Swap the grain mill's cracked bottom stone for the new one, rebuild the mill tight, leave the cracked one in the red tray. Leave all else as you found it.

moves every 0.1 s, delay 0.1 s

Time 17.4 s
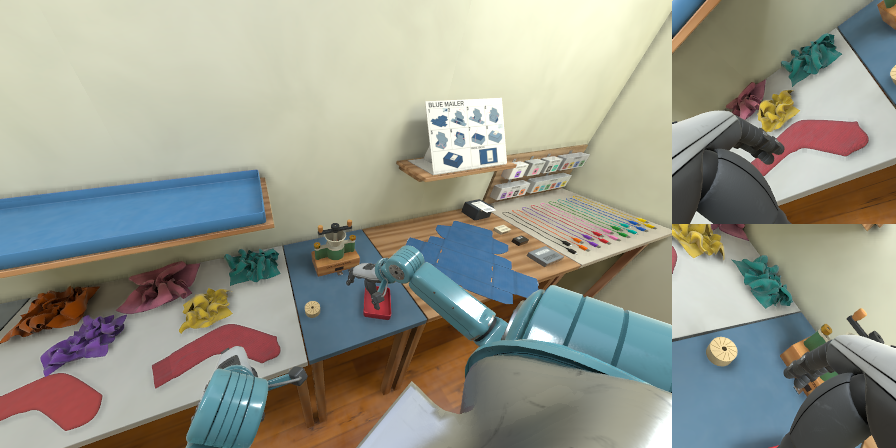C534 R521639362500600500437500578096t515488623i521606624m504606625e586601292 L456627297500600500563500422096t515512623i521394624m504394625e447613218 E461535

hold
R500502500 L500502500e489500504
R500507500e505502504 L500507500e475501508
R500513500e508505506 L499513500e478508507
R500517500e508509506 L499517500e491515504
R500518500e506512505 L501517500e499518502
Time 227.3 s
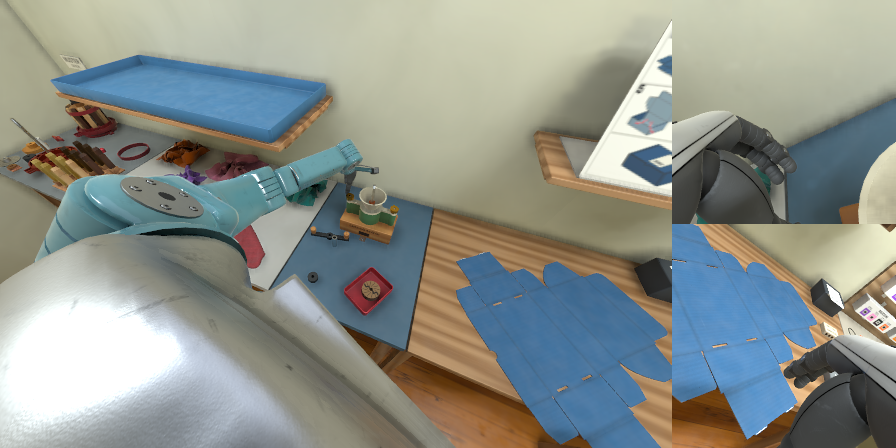C549 R633634219500600500574500568096t515488623i521606624m504606625e571591146 L516635414500600500503500400042t512481624i524424626m506424625e462578341 E547550

L498498461500484501500t505501500
L492508469500484501500t501501500
L494512485500486500500
L498510495500491500500t499501500
hold
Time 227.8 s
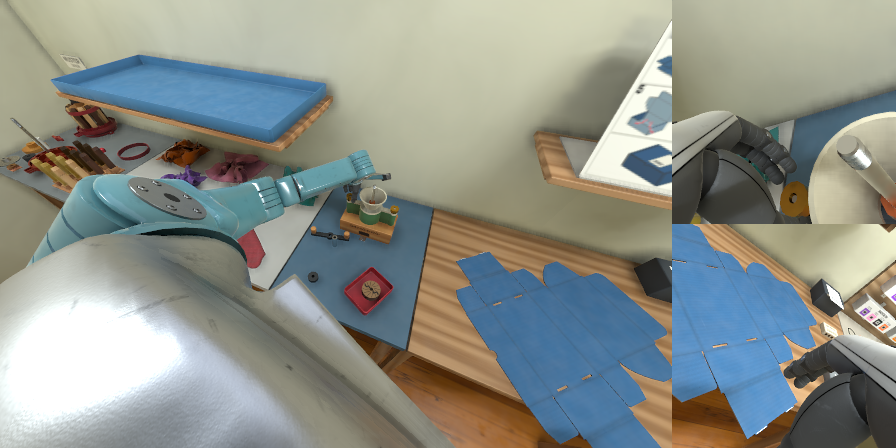C549 R633634220500600500574500568096t515488623i521606624m504606625e571591146 L515637403500600500527500404043t516483624i524424626m506424625e460582338 E547550

hold
hold
L500500500499518500500
L499500502499534500500
L491500511500527500500
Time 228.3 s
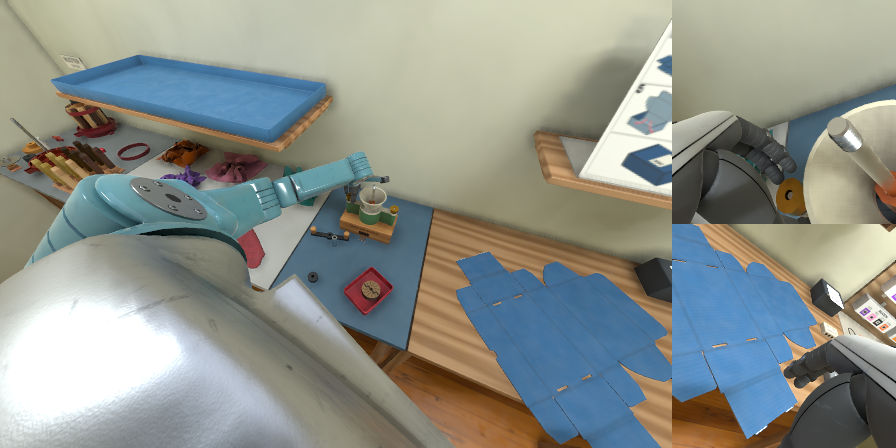C549 R633634220500600500574500568096t515488623i521606624m504606625e571591146 L514637403499600499504499400044t516483624i524424626m506424625e454581338 E547550

L486500522
L493500531500502499500
L505499534t500497500
L522497521t502493500
L532495500t505493500
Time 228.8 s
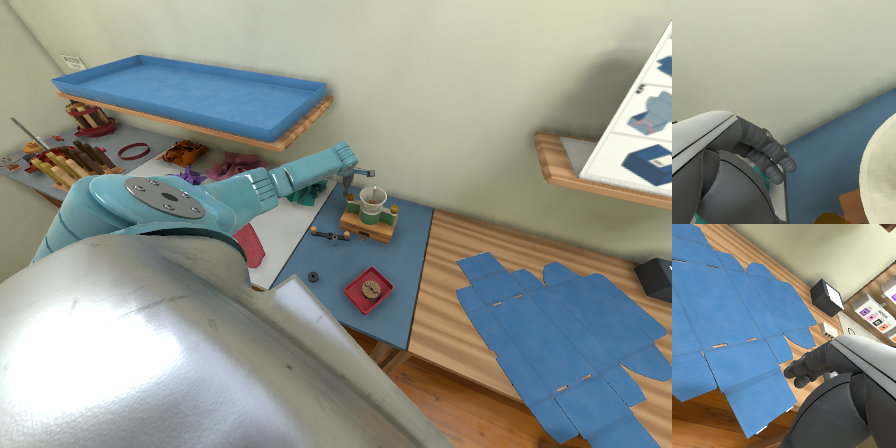C549 R633634219500600500574500568096t515488623i521606624m504606625e571591146 L515637415500600499494499400044t513483624i524424626m506424625e460578341 E547550

L519498476e498504497
L496502465t502500500
L477504480t500502500
L471504503t496506501
L481503525t492503500
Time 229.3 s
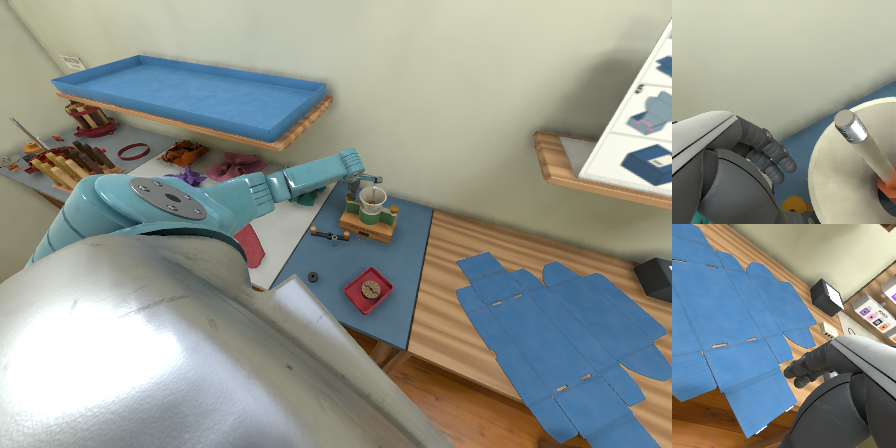C549 R633634220500600500574500568096t515488623i521606624m504606625e571591147 L514637407501600500494500400050t521489625i524424626m506424625e453579340 E547550

L496500534500499501500t491495500
L512491523501494500500t494485500
L521484503501488500500t501478500
L515490476500485500500t507486499
L502497461501484500500t510493500
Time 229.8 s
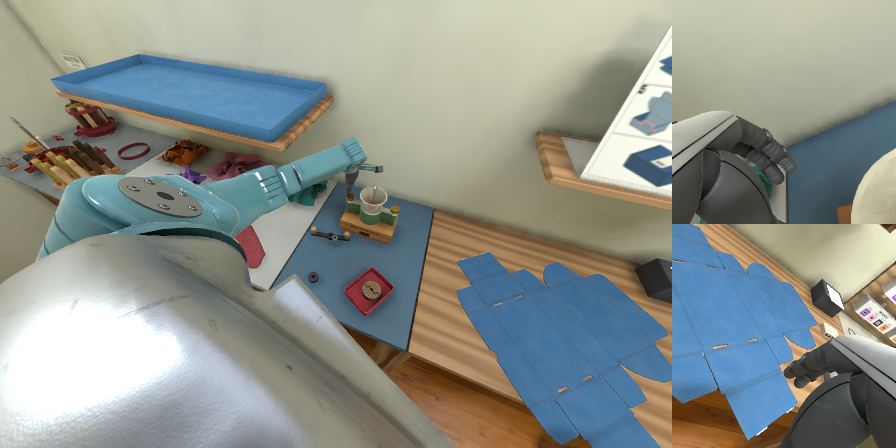C549 R633634219500600500574500568096t515488623i521606624m504606625e571591146 L517634411500600499508499400040t510479624i524424626m506424625e461578340 E547550

L492507469501484500500t505501501
L493512485500485500500t502505501
L497510496499490500500
L500504499
Lt500502500
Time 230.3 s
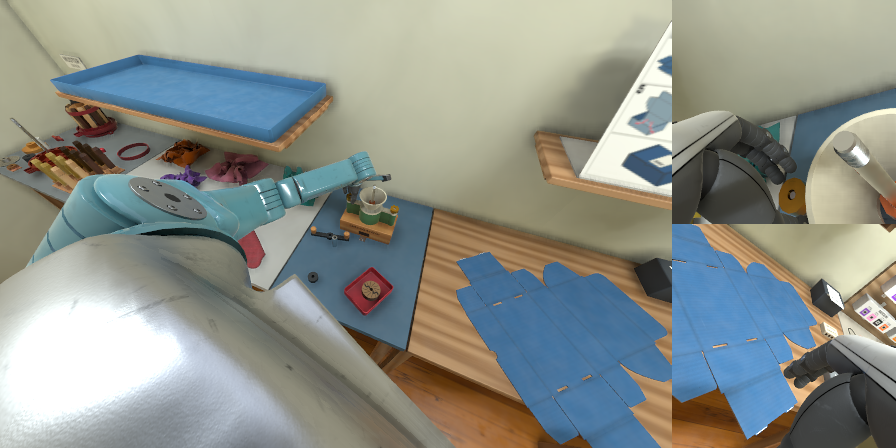C549 R633634220500600500574500568096t515488623i521606624m504606625e571591146 L514637402500600500528500404042t515482624i524424626m506424625e460583337 E547550

hold
hold
Lt500494500i500506500m500505500
L500500500500501500500t500494500
Li500506500m500505500
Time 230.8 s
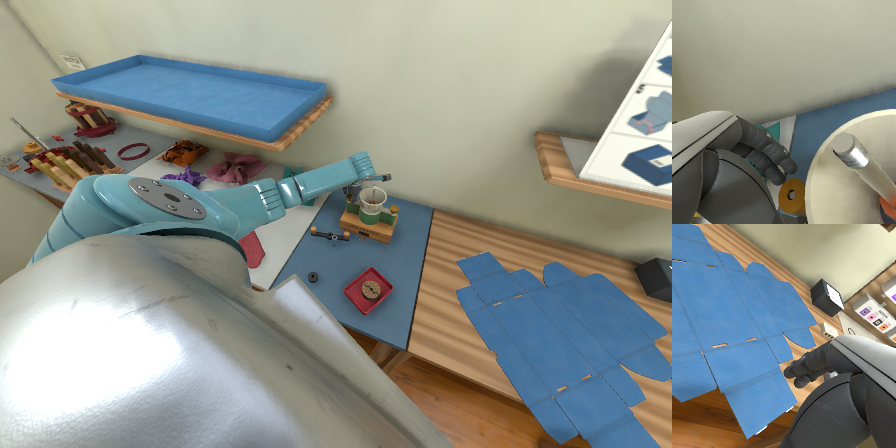C549 R633634220500600500574500568096t515488623i521606624m504606625e571591146 L514637402500600500527500404035t515478624i524428626m506428625e460583338 E547550

L500500500500500500500t500496500i500506500m500505500
Lt500496500i500506500m500505500
Lt500496500i500506500m500505500
Lt500495500i500506500m500505500
Lt500500499i500501500m500505500
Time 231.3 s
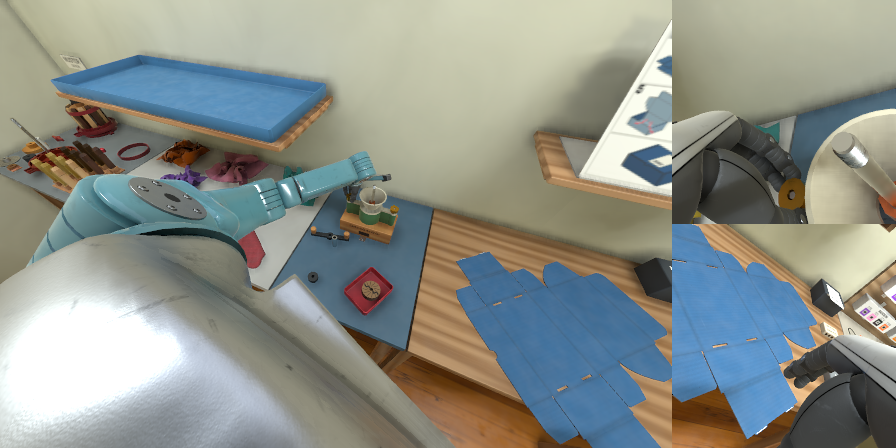C549 R633634220500600500574500568096t515488623i521606624m504606625e571591146 L515637403500600500527500404024t515475625i524436626m506435626e460583338 E547550

Lt500495499i499504499m500502499
L500501500500502500500t501483496i498509497m500506497
L500500499500511500500t502477494i498512496m500509496
L500500499500522500500e478494504
L500500500500527500500t501478493i498513496m500510496
L500500500500527500500t499475491i498515495m500511495
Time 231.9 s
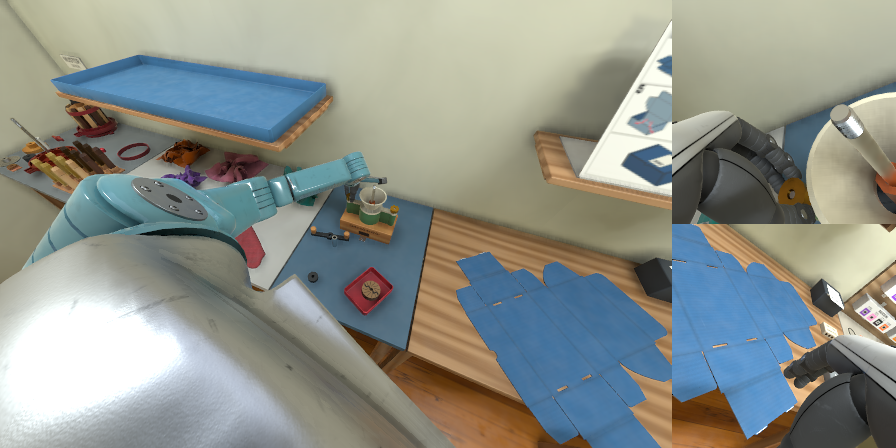C549 R633634220500600500574500568096t515488623i521606624m504606625e571591146 L514637402500600500502500400021t519473625i524436626m506437625e453581339 E547550

L501500500500521500500t497472489i498516494
L501500500500515499500t495471489i497518494m499510496
L502499500500511499500
L503499499500510499500
L503500499500510500500
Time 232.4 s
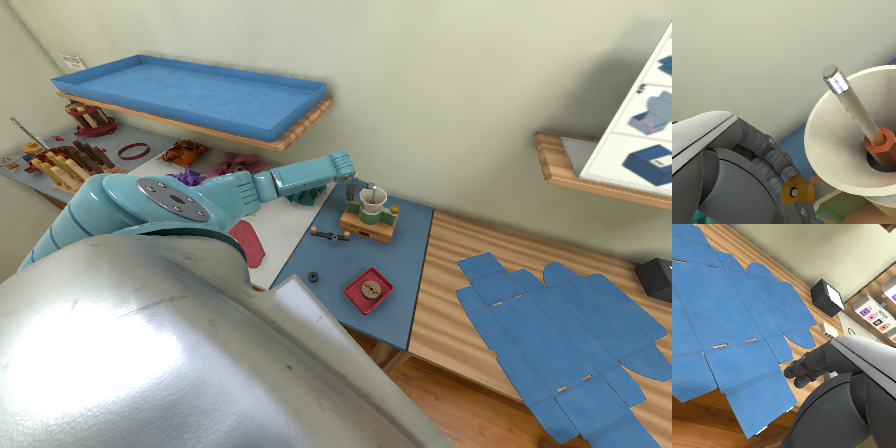C549 R633634220500600500574500568096t515488623i521606624m504606625e571591146 L514637403500600500475500403019t519471624i523435626m505440624e447578339 E547550

L503500500500510500500
L503500500499510500500
L503499499499510499500t495472489i499520493m501506497
L503499499500510499500
L500500500500500500500
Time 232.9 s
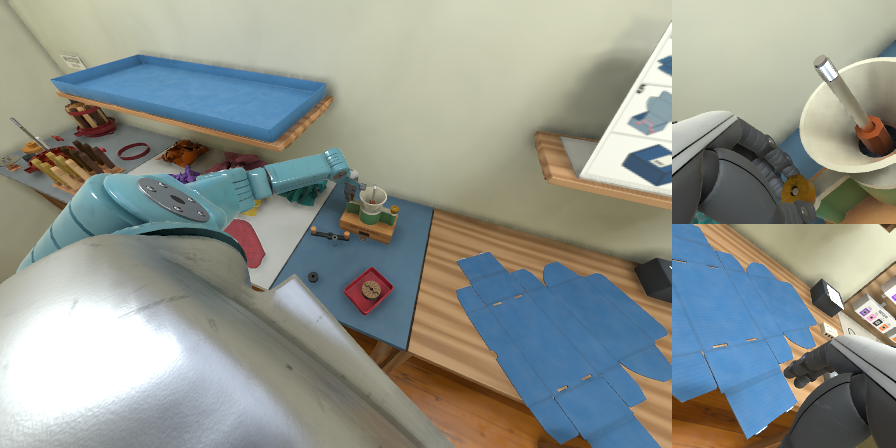C549 R633634219500600500574500568096t515488623i521606624m504606625e571591146 L514637403500600500459500409019t519471624i524434626m506441624e444576340 E547550

Lt493472489
hold
L501500500
hold
Lt496475490i496518493m500506497
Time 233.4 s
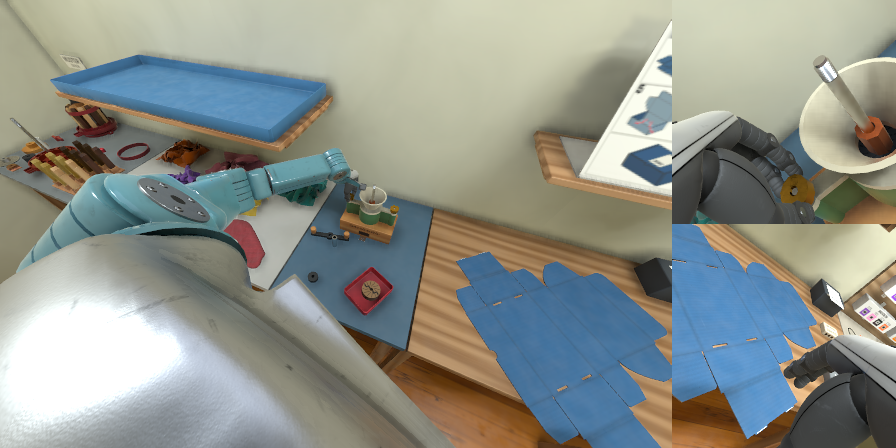C549 R633634220500600500574500568096t515488623i521606624m504606625e571591146 L514637403500600500463500407018t518471624i526435626m506440624e445577340 E547550

L502500500t496487497i498509498m500503499
L503499500t500501500i500499500m501500500
L504499499m500499500
Lt500501500i500498500m500498500
Lt499501500i500498500m500498500
Lt500502500i500496500m500497500
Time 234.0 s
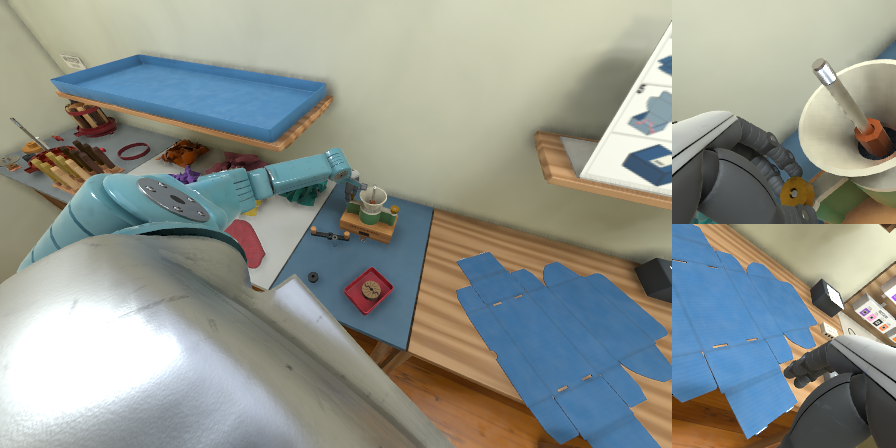C549 R633634220500600500574500568096t515488623i521606624m504606625e571591146 L514637403499600500463500407024t518475625i526433626m505437625e445577340 E547550

L501495498500500499500t498508499i499492499m501489500
L500487496500498500500t498506499i498494499m501488500
L493484486500496500500t498501500i498500500m501494500
L486487473500493500500t499497500i499503500m500501500
L480496462500491500500
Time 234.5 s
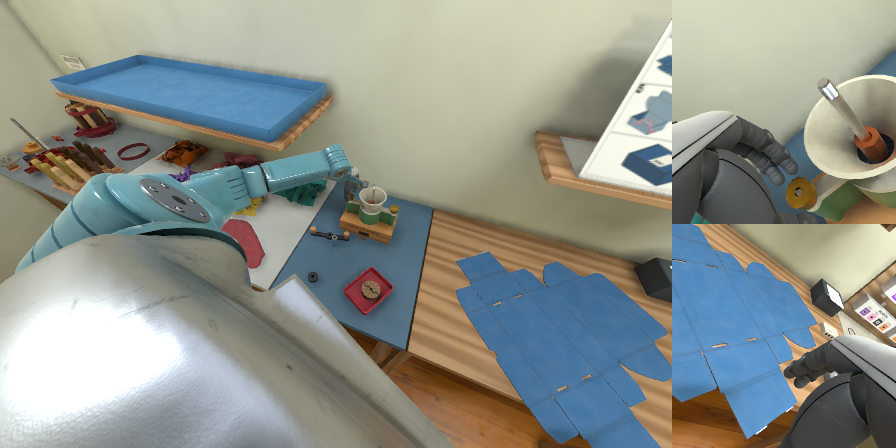C549 R633634220500600500574500568096t515488623i521606624m504606625e571591146 L512632397500600500468500405036t516479624i524428626m506427625e439575339 E547550

L478504457500490500500t499498500m500503500
L479514456499490500500
L481523459499490500500
L484533468500490501500e492511488
L489540478500490501500
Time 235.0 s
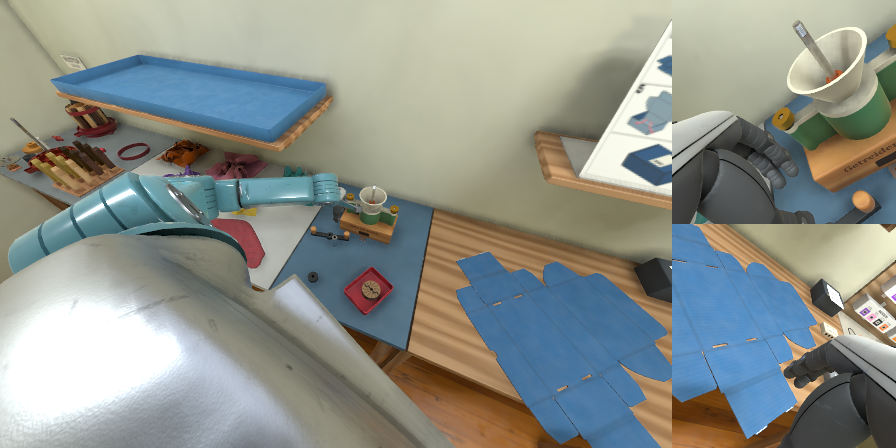C549 R633634220500600500574500568096t515488623i521606624m504606625e571591146 L501640376500600500485501401032t515477624i524429626m506430625e428577333 E547550

L494537488499492500500
L498529495499495500500
L500517499
L500507500
hold
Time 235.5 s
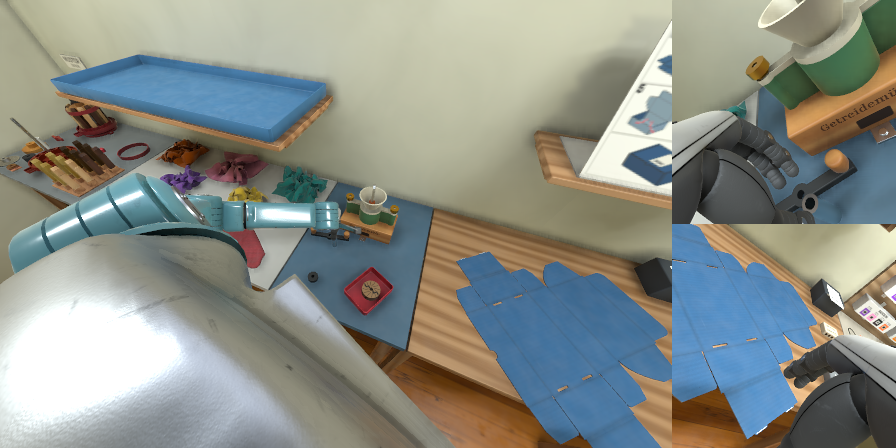C549 R633634220500600500574500568096t515488623i521606624m504606625e571591146 L500653373500600500494500400032t515477624i524429626m506430625e430583329 E547550

hold
L501508500
L501516499t500498500i500504500m500502500
L501520498t500496500i500506500m500504500
L500518499t500496500i500506500
